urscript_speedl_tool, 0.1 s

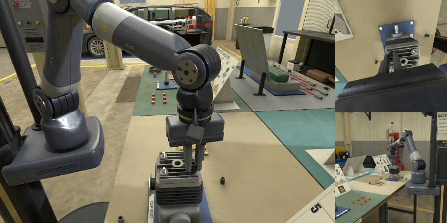R 49 317 351, 0 100 0, -98 0 -17, 13. Base. Camera 505, -1 46 89, 100 3 0

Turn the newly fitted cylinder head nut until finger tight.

speedl(in_tool([-0.001, 0.000, 0.000, 0.00, 0.05, 2.06]), a=5)
rq_move(235)
set_base([0.000, 0.000, 0.00])
